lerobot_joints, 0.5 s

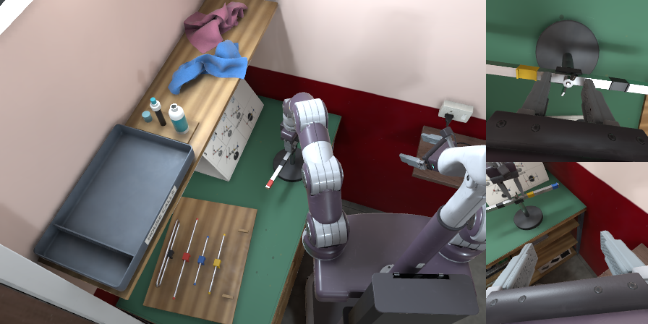R joints 14 -19 31 144 108 44 22, 357 -114 334, 64 51 -57, 67 -73 10, 94. L joints 11 37 20 85 0 37 48, 491 274 161, -1 0 -100, -86 51 1, 46. Torso joints 775. Base. Camera -364 310 1475, 51 10 -86, 4 -100 -9
{"right_j1.pos": 14.4, "right_j2.pos": -18.9, "right_j3.pos": 31.0, "right_j4.pos": 143.8, "right_j5.pos": 108.2, "right_j6.pos": 43.5, "right_j7.pos": 21.5, "right_grip.pos": 100, "left_j1.pos": 11.1, "left_j2.pos": 37.2, "left_j3.pos": 20.4, "left_j4.pos": 85.4, "left_j5.pos": -0.3, "left_j6.pos": 37.2, "left_j7.pos": 48.4, "left_grip.pos": 49, "t1.pos": 774.7, "forward.pos": 0.0, "left.pos": 0.0, "turn_left.pos": 0.0}

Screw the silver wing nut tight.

{"right_j1.pos": 14.4, "right_j2.pos": -19.0, "right_j3.pos": 31.0, "right_j4.pos": 143.8, "right_j5.pos": 108.2, "right_j6.pos": 43.5, "right_j7.pos": 21.6, "right_grip.pos": 100, "left_j1.pos": 11.1, "left_j2.pos": 39.3, "left_j3.pos": 16.1, "left_j4.pos": 88.4, "left_j5.pos": -0.4, "left_j6.pos": 36.5, "left_j7.pos": 116.1, "left_grip.pos": 49, "t1.pos": 774.5, "forward.pos": 0.0, "left.pos": 0.0, "turn_left.pos": 0.0}
